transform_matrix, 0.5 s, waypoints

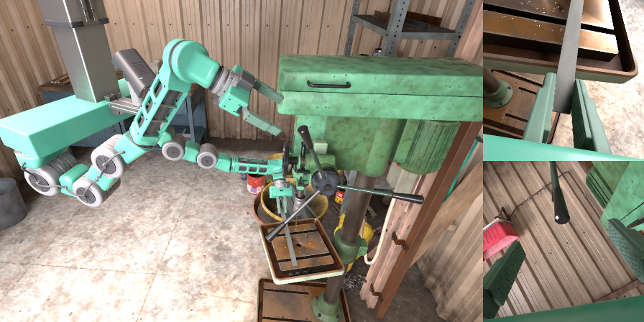R 676 -1 711, 71 46 -53, -33 89 33, 104. L 601 382 16, 41 -71 -57, -86 -51 0, 19. Base. Camera 905 -601 986, -40 74 -55, 88 48 0
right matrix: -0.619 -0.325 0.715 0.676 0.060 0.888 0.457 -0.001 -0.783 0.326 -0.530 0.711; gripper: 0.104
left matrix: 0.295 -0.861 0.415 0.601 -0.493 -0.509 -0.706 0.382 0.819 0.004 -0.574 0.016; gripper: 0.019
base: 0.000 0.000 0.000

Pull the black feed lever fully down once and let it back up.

right matrix: -0.619 -0.326 0.715 0.694 0.060 0.888 0.457 0.009 -0.783 0.326 -0.530 0.696; gripper: 0.064
left matrix: 0.312 -0.837 0.449 0.604 -0.472 -0.547 -0.691 0.393 0.824 0.004 -0.566 0.014; gripper: 0.000
